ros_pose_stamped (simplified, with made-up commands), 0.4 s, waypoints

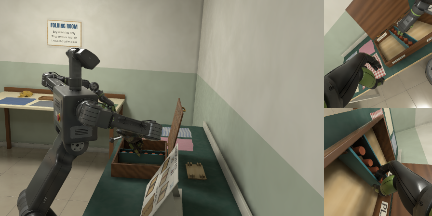R 427 45 79, 41 -32 -85, 56 83 -4, 20, tips 15 29 124, 22 65 125, 7 63 125, -10 41 59, -22 41 54. L 333 377 249, -1 -1 -100, -85 52 0, 30, tips 15 -25 125, 23 -69 126, 6 -70 126, -10 -41 66, -21 -39 60. Base. Camera -321 -1453 777, 50 84 -23, 86 -50 6
right_pose: {position: {x: 0.4274, y: 0.0449, z: 0.0788}, orientation: {x: 0.278, y: 0.922, z: -0.096, w: 0.254}}
right_gripper: {position: 0.0198}
right_thumb: {thumb_x: 0.0146, thumb_y: 0.0294, thumb_z: 0.1242}
right_index: {index_x: 0.0220, index_y: 0.0651, index_z: 0.1252}
right_middle: {middle_x: 0.0066, middle_y: 0.0633, middle_z: 0.1253}
right_ring: {ring_x: -0.0098, ring_y: 0.0405, ring_z: 0.0592}
right_little: {little_x: -0.0217, little_y: 0.0406, little_z: 0.0542}
left_pose: {position: {x: 0.3332, y: 0.3775, z: 0.2493}, orientation: {x: 0.489, y: -0.872, z: 0.002, w: 0.006}}
left_gripper: {position: 0.0298}
left_thumb: {thumb_x: 0.0150, thumb_y: -0.0246, thumb_z: 0.1246}
left_index: {index_x: 0.0232, index_y: -0.0690, index_z: 0.1259}
left_middle: {middle_x: 0.0064, middle_y: -0.0697, middle_z: 0.1256}
left_ring: {ring_x: -0.0097, ring_y: -0.0406, ring_z: 0.0657}
left_little: {little_x: -0.0214, little_y: -0.0388, little_z: 0.0597}
base: {forward: 0.0000, left: 0.0000, turn_left: 0.000}

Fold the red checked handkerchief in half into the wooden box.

right_pose: {position: {x: 0.4274, y: 0.0439, z: 0.1081}, orientation: {x: 0.278, y: 0.921, z: -0.097, w: 0.254}}
right_gripper: {position: 0.0164}
right_thumb: {thumb_x: 0.0146, thumb_y: 0.0314, thumb_z: 0.1242}
right_index: {index_x: 0.0234, index_y: 0.0625, index_z: 0.1250}
right_middle: {middle_x: 0.0066, middle_y: 0.0619, middle_z: 0.1255}
right_ring: {ring_x: -0.0098, ring_y: 0.0405, ring_z: 0.0630}
right_little: {little_x: -0.0215, little_y: 0.0397, little_z: 0.0584}
left_pose: {position: {x: 0.3334, y: 0.3776, z: 0.2491}, orientation: {x: 0.489, y: -0.872, z: 0.001, w: 0.006}}
left_gripper: {position: 0.0303}
left_thumb: {thumb_x: 0.0149, thumb_y: -0.0243, thumb_z: 0.1248}
left_index: {index_x: 0.0233, index_y: -0.0697, index_z: 0.1254}
left_ring: {ring_x: -0.0097, ring_y: -0.0406, ring_z: 0.0654}
left_little: {little_x: -0.0211, little_y: -0.0393, little_z: 0.0593}
